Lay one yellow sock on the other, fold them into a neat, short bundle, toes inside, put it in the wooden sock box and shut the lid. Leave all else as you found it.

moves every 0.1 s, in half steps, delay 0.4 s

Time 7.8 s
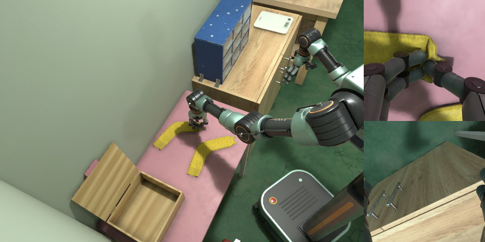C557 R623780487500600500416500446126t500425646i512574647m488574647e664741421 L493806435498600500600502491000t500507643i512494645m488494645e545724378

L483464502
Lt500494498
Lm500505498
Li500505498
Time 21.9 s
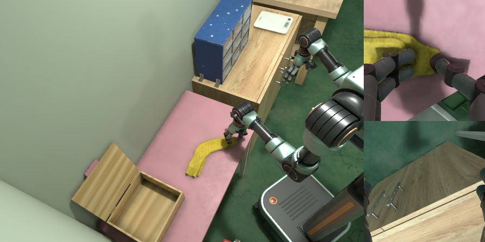C557 R623780487500600500416500446126t500425646i512574647m488574647e664741422 L536808413489599498597512521024t500522645i512481647m488480646e586745347

Lt500496500i500504500m500505500
L496500497t500496500i500504500m500505500
L496500497t500496501i500505500m500505500
L496500497t500496501i500505500m500505500
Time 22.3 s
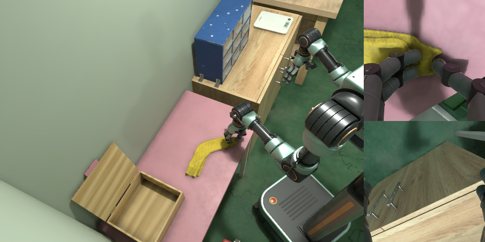C557 R623780487500600500416500446126t500425646i512574647m488574647e664741422 L536808413489599498597512521013t500517645i512488646m488485647e585745347

L496500497t500496500i500505500m500505500
Lt500495500i500505500m500505500
L496500497t500495500i500505500m500505500
Lt500496500m500505500
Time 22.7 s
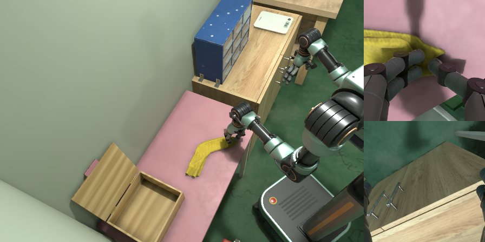C557 R623780487500600500416500446126t500425646i512574647m488574647e664741422 L535808413488599497597512521005t500513645i512492647m488490647e585745347

Lt500495500m500504500
Lt500495500
Lt500498499i500502499m500502499
Lt500494497i500506498m500506497
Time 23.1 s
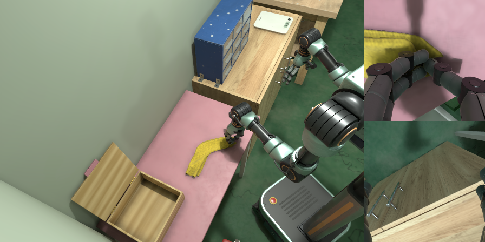C557 R623780487500600500416500446126t500425646i512574647m488574647e664741422 L534808412488599497597512521000t500507646i512498647m488496647e584745347

L501498497t500490495i500509496m500510496
L494484496502500490500t500488494i500510495m500511495
L484468495504500480500i500508496
L469450491505498475500
L460446486506496472500
L449448483508492471500
